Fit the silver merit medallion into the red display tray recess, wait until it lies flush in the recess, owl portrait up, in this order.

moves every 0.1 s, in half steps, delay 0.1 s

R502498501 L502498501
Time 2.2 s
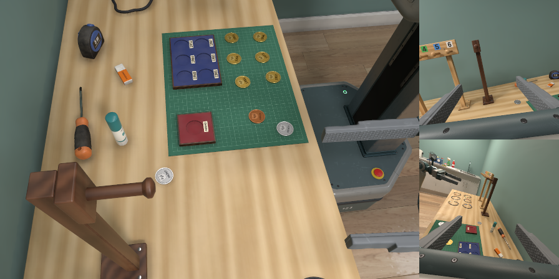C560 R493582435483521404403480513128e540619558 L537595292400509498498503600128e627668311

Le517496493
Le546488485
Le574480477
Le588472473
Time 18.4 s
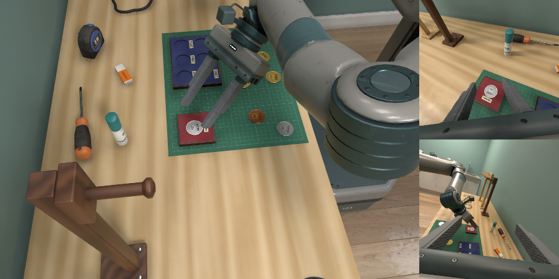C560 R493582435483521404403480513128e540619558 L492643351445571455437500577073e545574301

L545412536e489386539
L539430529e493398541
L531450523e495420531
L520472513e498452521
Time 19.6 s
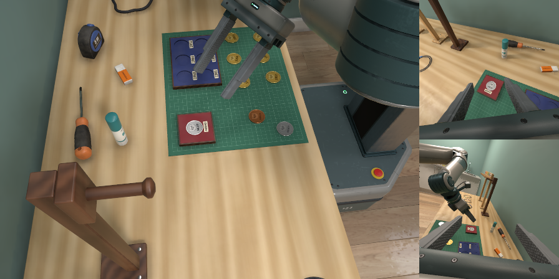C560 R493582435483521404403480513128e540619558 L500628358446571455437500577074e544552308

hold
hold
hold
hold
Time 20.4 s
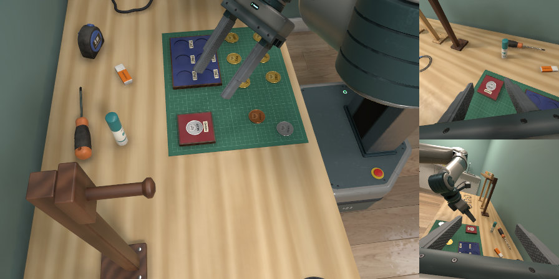C560 R493582435483521404403480513128e540619558 L500628358446571455437500577074e544552308

hold
hold
hold
hold
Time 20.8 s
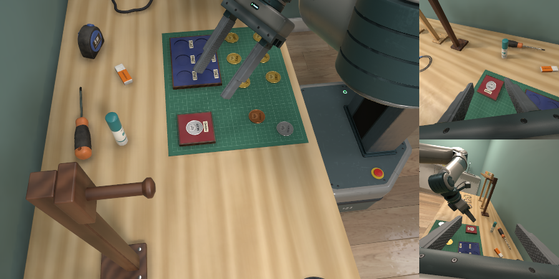C560 R493582435483521404403480513128e540619558 L500628358446571455437500577074e544552308

done
